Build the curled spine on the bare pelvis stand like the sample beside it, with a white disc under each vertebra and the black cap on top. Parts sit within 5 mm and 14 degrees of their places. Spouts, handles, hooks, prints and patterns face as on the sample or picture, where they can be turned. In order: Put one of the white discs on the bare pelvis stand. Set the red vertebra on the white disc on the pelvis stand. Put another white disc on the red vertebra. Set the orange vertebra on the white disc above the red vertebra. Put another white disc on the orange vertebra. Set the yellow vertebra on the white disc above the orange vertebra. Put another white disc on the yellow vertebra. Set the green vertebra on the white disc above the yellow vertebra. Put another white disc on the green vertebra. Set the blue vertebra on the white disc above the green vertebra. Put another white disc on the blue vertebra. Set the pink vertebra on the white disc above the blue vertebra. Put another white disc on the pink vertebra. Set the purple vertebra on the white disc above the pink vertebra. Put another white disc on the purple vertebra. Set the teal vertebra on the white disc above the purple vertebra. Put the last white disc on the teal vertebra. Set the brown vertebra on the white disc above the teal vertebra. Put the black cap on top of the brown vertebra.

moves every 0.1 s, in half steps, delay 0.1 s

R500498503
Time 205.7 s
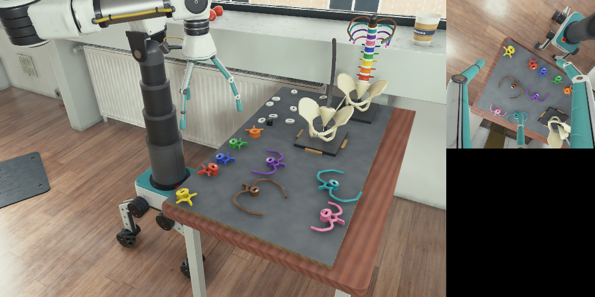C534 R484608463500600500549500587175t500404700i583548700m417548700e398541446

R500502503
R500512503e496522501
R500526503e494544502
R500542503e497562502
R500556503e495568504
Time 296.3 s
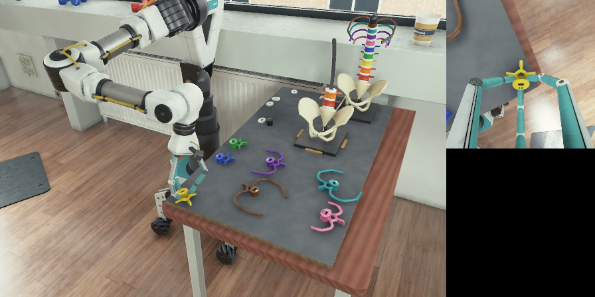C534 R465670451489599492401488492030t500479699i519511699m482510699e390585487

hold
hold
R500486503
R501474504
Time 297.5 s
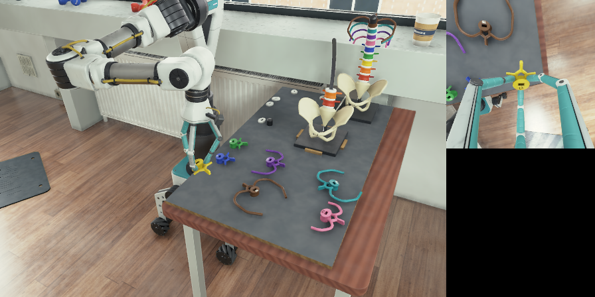C534 R480647459494600498406494467029t500479699i519511699m482510699e396581481

R584420550512454486500
R584424550511456487500
R587424551511456487500
R587424551509456486500
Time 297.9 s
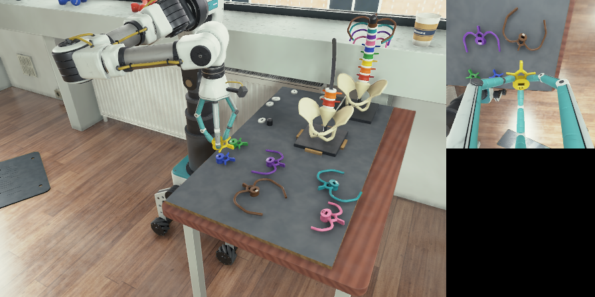C534 R495634467502600504418503443029t500479699i519511699m482510699e405575475

R585424552509454486500
R582426551508454484500
R582428551508454484500
R585428549507456482500e557456483
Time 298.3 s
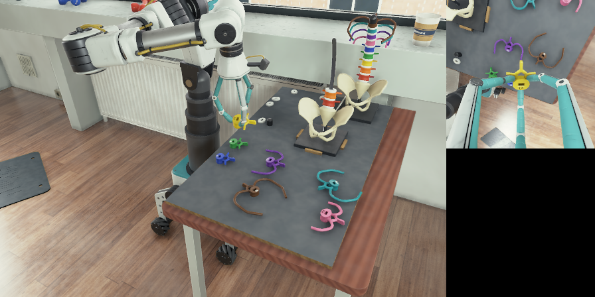C534 R510622476508599510437513423029t500479699i519511699m482510699e416567469

R584428550506456481500e554452485
R584426550505456479500
R584426550503456480500
R585428552503456480500
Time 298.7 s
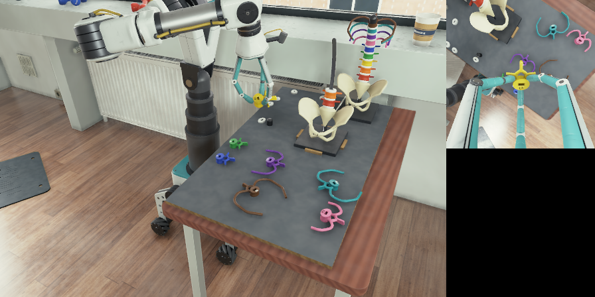C534 R525610484515598516461521410029t500479699i519511699m482510699e426558466

R585430552503456480500
R585430552503458478500
R585428552502458476500
R585430552501458477500e562466499
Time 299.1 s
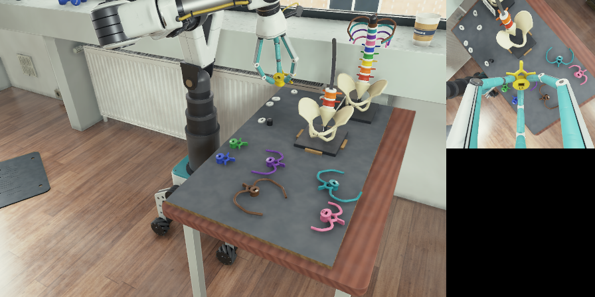C534 R540598493521595522488525404029t500479699i519511699m482510699e438550464

R585430552499458476500e561466502
R585432552499458476500e564464506
R585432552498458474500
R585434555497460475500
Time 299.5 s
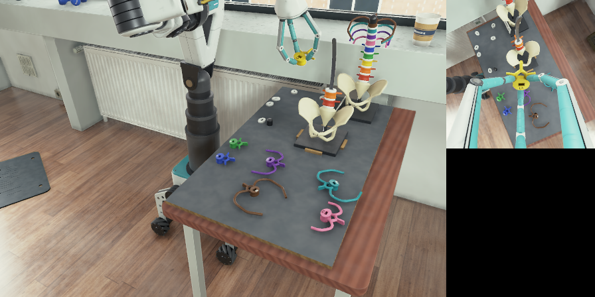C534 R555586501527592528515525404029t500479699i519511699m482510699e450544465

R583436553497460475500
R581440553497462475500
R573450548498468477500
R563464546497474480500
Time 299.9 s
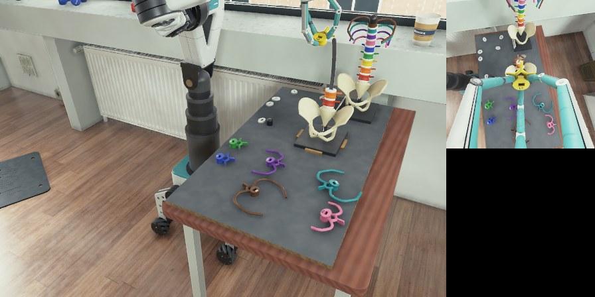C534 R571575511533588534543518411029t500479699i519511699m482510699e465538467

R550484541498480484500e536492508
R537502537497486490500e525500504
R523512528498492494500e513504501
R513514521499498496500
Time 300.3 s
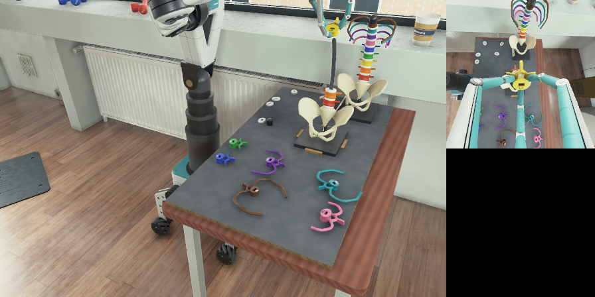C534 R579573517536586536552514416029t500479699i519511699m482510699e470537468

hold
R500504507
hold
hold
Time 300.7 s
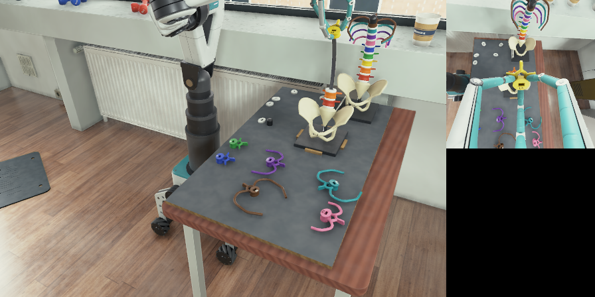C534 R580575518537585537552513416029t500479699i519511699m482510699e471538468

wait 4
R498498504
hold
hold
R500502503
R501504504
R503508508499498498500
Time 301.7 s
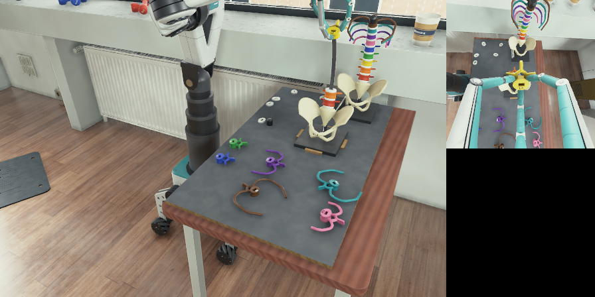C534 R580576518537585537552513416029t500479699i519511699m482510699e471538468

R504510509
R504512512
R504514512
R505516514
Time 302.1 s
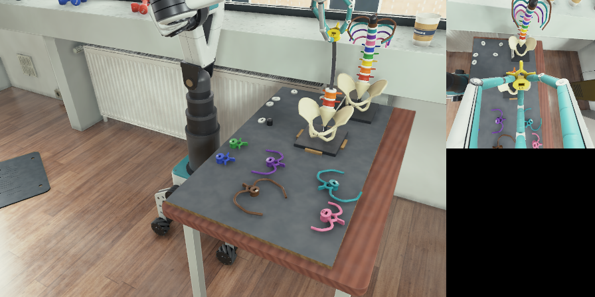C534 R580578520537585537553513416029t500479699i519511699m482510699e471539468

R507520517498500501500
R509528523494500505500
R514538529488500507500
R517552537482502509500
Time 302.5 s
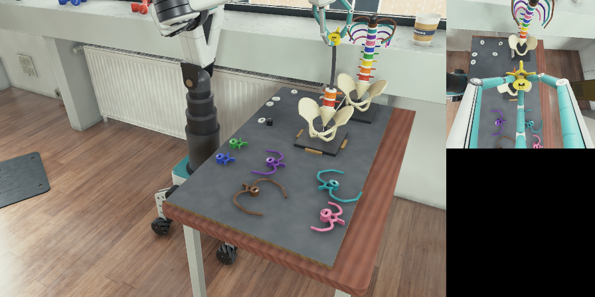C534 R582582522536586535553512416029t500479699i519511699m482511699e473539468

R519562543475502511500e552476524
R520572545471502511500e560468531
R519580543468502514500
R518584541468502514500i489493497m510495497
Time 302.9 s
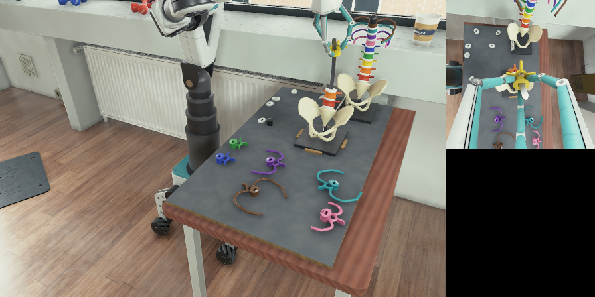C534 R585594527531593522552503414029t500479699i519511699m482511699e482535472

R516588538468502514500t500509497i488492496m512494496
R514586532471500514500t500510497i486491495m513492496
R512580526472500513500i485491494
R508570521477500512500t500508498i486492495m512492496e564498540
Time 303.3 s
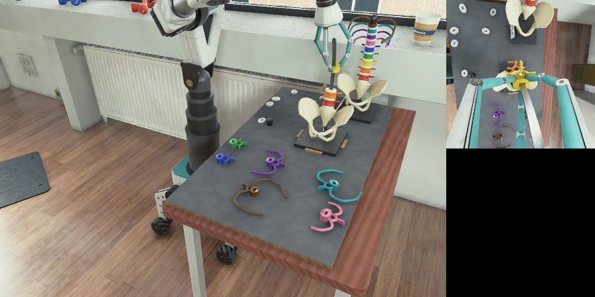C534 R587609532523597505551492415029t500480699i519511700m483511699e495531479

R506562515478500511500t500507498i488493496m511493496e556496539
R504552512483500510500t500506499i490494497m510494497
R503542510486500508500i489493497
R500530507489500505500i490493497
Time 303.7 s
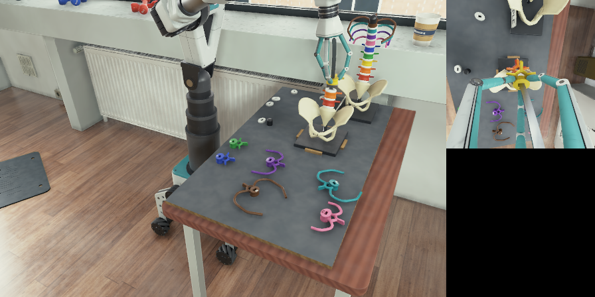C534 R588620533516598493552486416029t500480699i519511699m483511699e506530486

R499520506
R499510506496500501500
hold
hold
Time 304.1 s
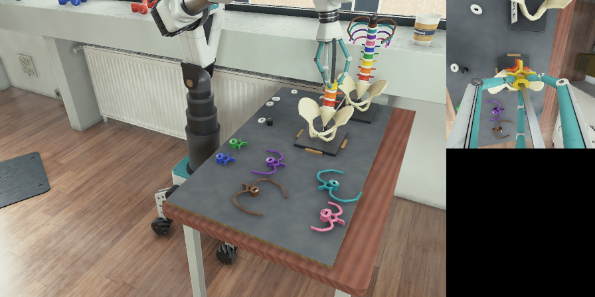C534 R588624534514598489552483417029t500480699i519511700m483511699e510531489

hold
Rt500505499i492496498m507496498
R500500503t500502499i497498499m502499499
Rt500499500i501500500m499500500
Ri501500500m499500500
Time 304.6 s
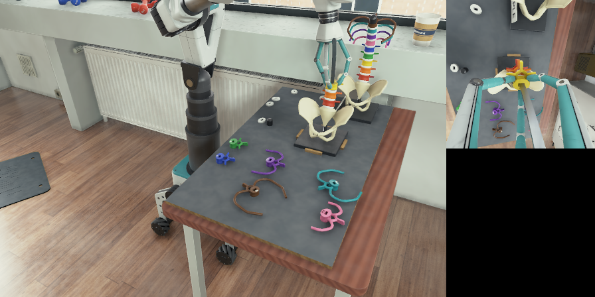C534 R588624534514598489552483416031t500479699i520512700m482511699e510531489

Rt500498500i502501500m499501500
Rt500497500i502501500m498501500
Rt500495500i504502500m496502500
Rt500495500i503501500
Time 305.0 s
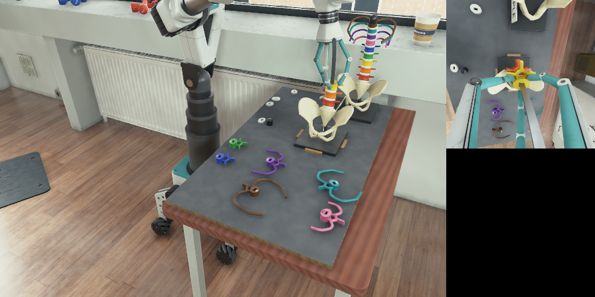C534 R588624534514598489552483416037t500476699i522513700m479513699e510531489

hold
Rt500496501i502500500m499500500
Rm499500500
hold
hold
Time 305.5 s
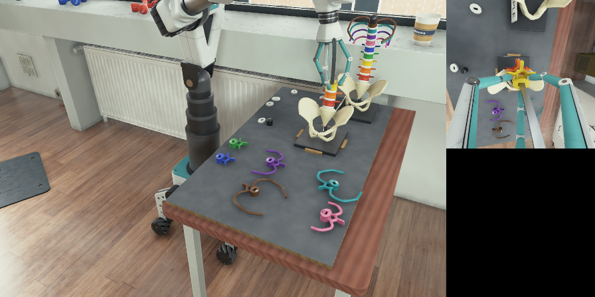C534 R588624533514598489552483416043t500472700i523514699m476514699e510531489

Ri502499500
R498494504
R498484504
R495474506t500500499i502499500
R487470509500498500500
R472478513500496503500t500501500i499500500
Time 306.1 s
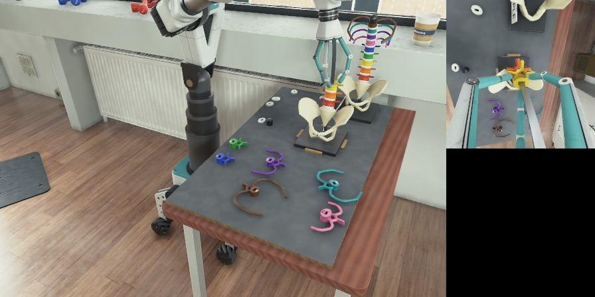C534 R588622534514598489552483417044t500471699i525513699m476514699e509530489

R455492520501494504500
R434512528502492506500e478494487
R417530539502490506500e476502481
R405546543503488508500e478512477
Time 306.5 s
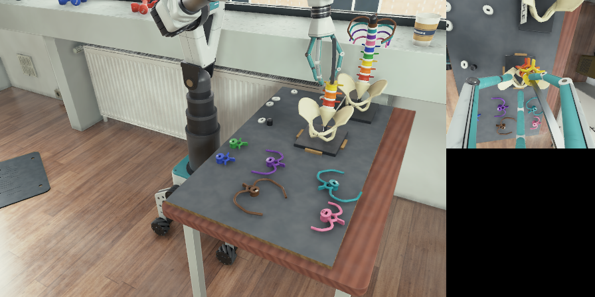C534 R580621537512599490556485418043t500472700i524513699m476514699e507528488

R400560546504486509500e486522478
R402568549504486509500e494524482
R405574550504486509500e502528486
R408576550504486509500e508528491
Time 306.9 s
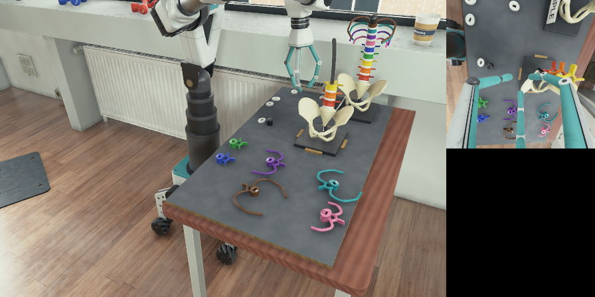C534 R563632545509599493563489423043t500472700i524513699m476514699e504530485

R408578550506486508500
R411580551506486508500
R412580549506486508500
R418578547504486509500
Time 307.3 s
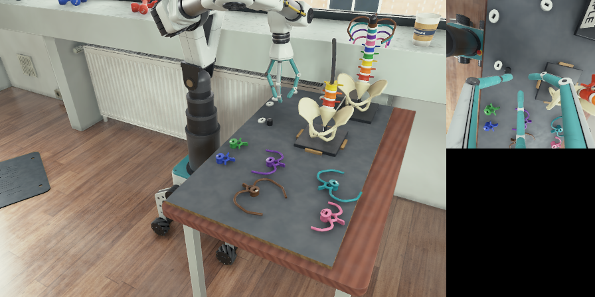C534 R548645553505600496569494428043t500472700i524513699m476514699e507535484

R428574543506488508500
R442568535505490506500e530540508
R457560526
R473548517501496502500
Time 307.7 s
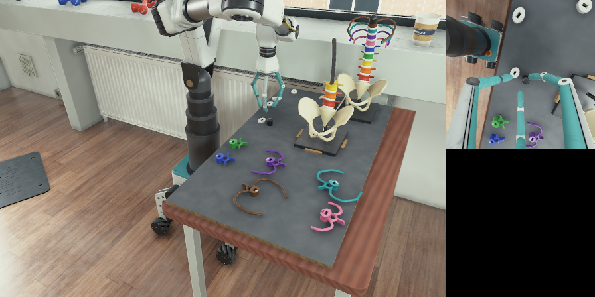C534 R536658560501600500574499433043t500472700i524513699m476514699e512543486

R485536511
R495520504
hold
hold
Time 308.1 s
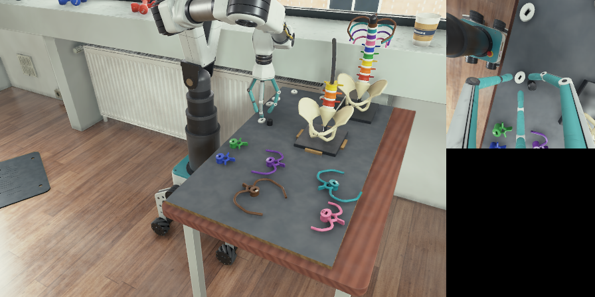C534 R533664561500600500575500434043t500472700i524513699m476514699e516547487

hold
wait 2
R500502503500498500500
R500506503500494500500
R498512504500492500500
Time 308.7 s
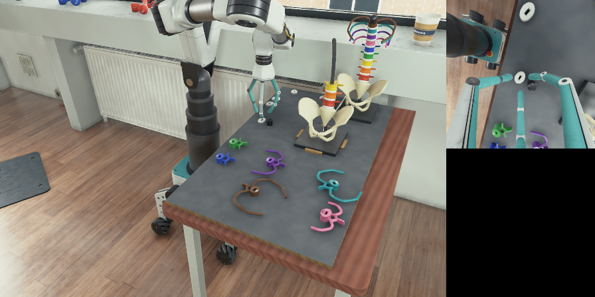C534 R533664561500600500575500434043t500472700i524513699m476514699e516547487

R498516504500490500500
R498522504
R500526503
R500526503500498500500
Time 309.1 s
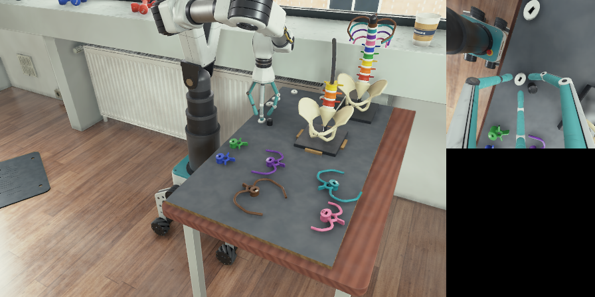C534 R533668562500600500578500438043t500472700i524513699m476514699e517549487

R500522503
R498514501
R498510501
hold
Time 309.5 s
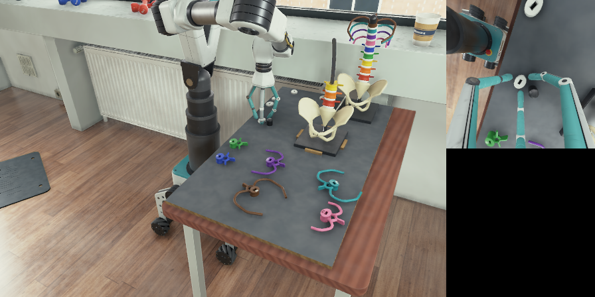C534 R533671562500600500579500438043t500472700i524513699m476514699e518552488

hold
hold
Rt500505500i496498500m504498500
R500498503
Rt500505500i496498500
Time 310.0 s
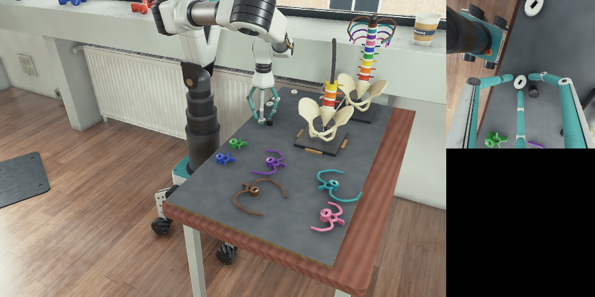C534 R533672561500600500579500438039t500475700i522512699m477513699e518552488

Rt500505500i496498500m504497500
Rt500505500i496498500m504497500
Rt500505500i496498500m504498500
Rt500501500i501500500m505497500
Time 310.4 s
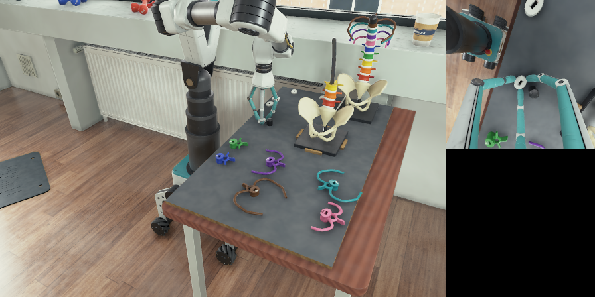C534 R533672562500600500579500438029t500481700i518511700m481511700e518552488

Rt500503499i497498499m503498499
Ri495497498m504497498
Rt500504499
Rm503498499
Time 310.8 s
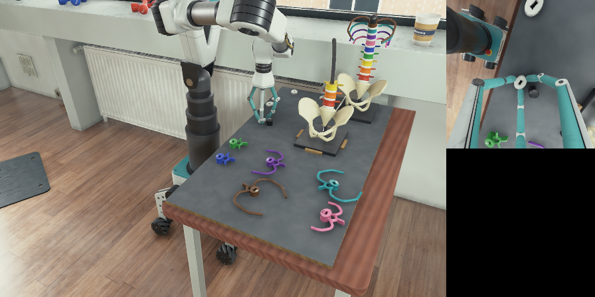C534 R533672562500600500579500438027t500481700i518510699m482510699e518552488

hold
Ri496497499
hold
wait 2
R500488503
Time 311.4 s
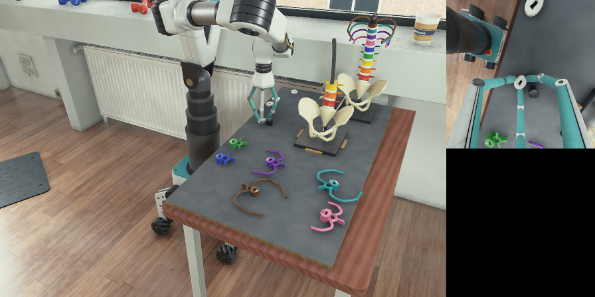C534 R533672562500600500579500438027t500482700i517510699m482511699e518552488

R501476502
R503452498500502500500e478468491
R507432492502508499500e462452478
R517408480505518496500
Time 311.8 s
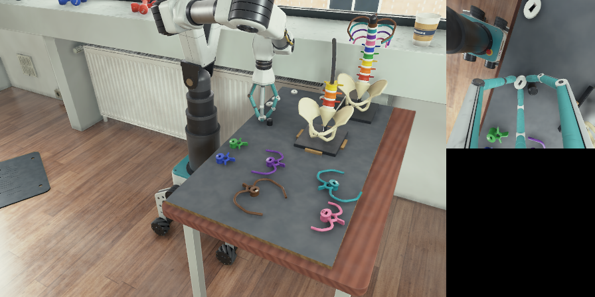C534 R534667561500600500578500438027t500482700i517510699m482511699e517550487

R526396468509528496500
R536388458514536495500
R540390453516540495500e385468441
R543396451516542495500
